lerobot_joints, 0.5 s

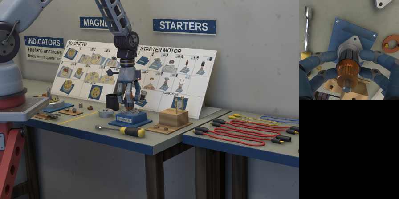R joints 36 48 104 -3 29 -25, 629 -330 85, -3 -1 -100, 99 -15 -3, 37, tips 18 -27 130, 18 26 131, -18 26 131, -18 -27 131. Torso joints 555. Base. Camera -1269 -725 573, 96 16 -24, 15 -99 -4
{"j1.pos": 36.2, "j2.pos": 48.2, "j3.pos": 103.7, "j4.pos": -2.7, "j5.pos": 29.2, "j6.pos": -25.2, "grip.pos": 29, "thumb_x.pos": 18.2, "thumb_y.pos": -27.0, "thumb_z.pos": 130.1, "index_x.pos": 18.4, "index_y.pos": 25.6, "index_z.pos": 130.8, "middle_x.pos": -18.4, "middle_y.pos": 25.6, "middle_z.pos": 130.7, "ring_x.pos": -18.4, "ring_y.pos": -27.1, "ring_z.pos": 131.2, "t1.pos": 554.9, "forward.pos": 0.0, "left.pos": 0.0, "turn_left.pos": 0.0}

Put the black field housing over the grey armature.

{"j1.pos": 36.2, "j2.pos": 46.1, "j3.pos": 104.0, "j4.pos": -2.6, "j5.pos": 30.9, "j6.pos": -25.4, "grip.pos": 30, "thumb_x.pos": 18.2, "thumb_y.pos": -27.5, "thumb_z.pos": 131.1, "index_x.pos": 18.4, "index_y.pos": 27.1, "index_z.pos": 130.8, "middle_x.pos": -18.4, "middle_y.pos": 27.6, "middle_z.pos": 130.6, "ring_x.pos": -18.4, "ring_y.pos": -27.2, "ring_z.pos": 130.2, "t1.pos": 555.0, "forward.pos": -0.1, "left.pos": -0.1, "turn_left.pos": 0.0}
